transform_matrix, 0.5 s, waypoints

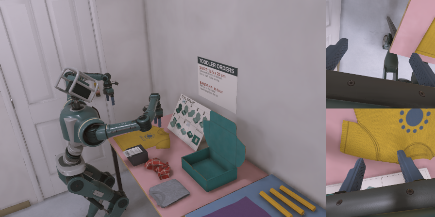R 531 -151 144, 1 0 -100, 6 100 0, 58. L 351 298 228, 0 0 -100, 0 -100 0, 110. Base. Camera -291 -1728 1055, 44 80 -41, 85 -51 -8
right matrix: -0.998 0.063 0.006 0.531 0.063 0.998 0.001 -0.151 -0.005 0.002 -1.000 0.144; gripper: 0.058
left matrix: 1.000 0.001 0.001 0.351 0.001 -1.000 0.000 0.298 0.001 0.000 -1.000 0.228; gripper: 0.110
base: 0.000 0.000 0.000

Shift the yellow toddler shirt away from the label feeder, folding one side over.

right matrix: -0.998 0.060 0.004 0.536 0.060 0.998 0.004 -0.228 -0.003 0.004 -1.000 0.101; gripper: 0.042
left matrix: 1.000 0.002 0.000 0.351 0.002 -1.000 0.001 0.298 0.000 -0.001 -1.000 0.228
